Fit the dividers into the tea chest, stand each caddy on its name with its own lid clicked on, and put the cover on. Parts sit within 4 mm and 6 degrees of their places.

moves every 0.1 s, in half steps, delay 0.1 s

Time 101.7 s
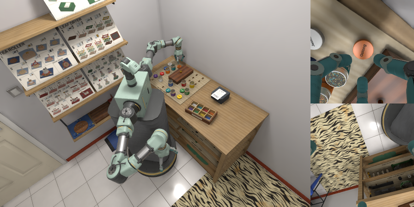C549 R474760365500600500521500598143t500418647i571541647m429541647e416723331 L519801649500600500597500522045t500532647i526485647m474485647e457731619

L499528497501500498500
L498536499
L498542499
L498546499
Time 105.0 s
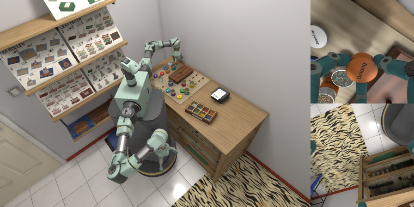C549 R474760365500600500521500598143t500418647i571541647m429541647e416723331 L513801648501600500598499520042t500528646i525486646m475484646e451731620

L411486486500510500500
L421498488500508500500i467518481m532522480
L445500491499506502500
L467500495
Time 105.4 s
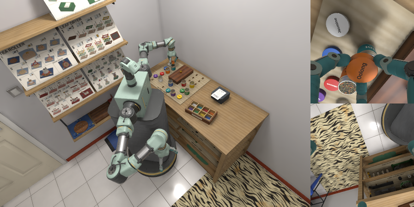C549 R474760365500600500521500598143t500418647i571541647m429541647e416723331 L500798646501600500599499515042t500528646i524486646m474484646e437731620

hold
hold
hold
hold
B501499501
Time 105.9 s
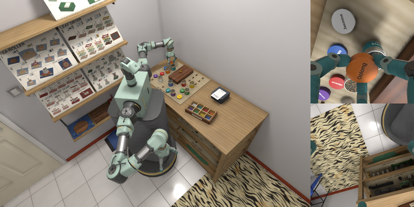C549 R474760365500600500521500598143t500418647i571541647m429541647e416723331 L498799646500600500599500514042t500528646i524486646m474484646e433731619

B506493507
B517483518
B528472531
B537464539
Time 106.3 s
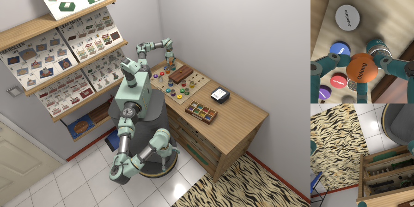C549 R479759363501600499518501598143t500418647i571541647m429541647e421723328 L494799644500600499599500517042t500528646i524486646m474485646e432731616

B539461542
B537463538
B529471531
B517483519
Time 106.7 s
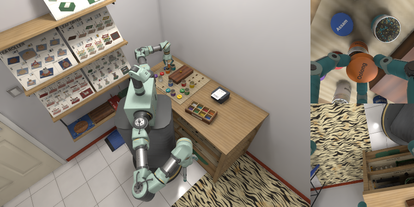C549 R507761349499600501507499600143t500418647i571541647m429541647e450723311 L489798631499600500596501528042t500528646i524486646m474485646e429731599

hold
hold
hold
hold
